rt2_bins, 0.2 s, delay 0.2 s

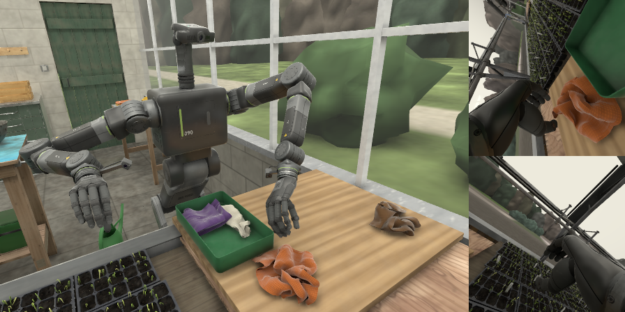R 479 -410 1029, 70 -1 -71, 71 -2 70, 50, tips 15 14 124, 21 79 125, 4 79 126, -12 80 122, -27 81 109. L 595 24 906, 57 3 -82, -13 99 -5, 45, tips 14 -17 125, 21 -77 126, 4 -77 125, -13 -78 122, -27 -79 109. Base. Camera 1083 -428 1379, -80 47 -36, 52 85 -4

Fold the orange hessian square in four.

0 128 128 128 128 128 128 122 128 128 128 128 128 128 128 128 128 128 128 128 128 128 128 142 124 124 131 129 127 135 128 128 128 128 128 128 128 128 128 128 128 128 128 128 128 128 128 128
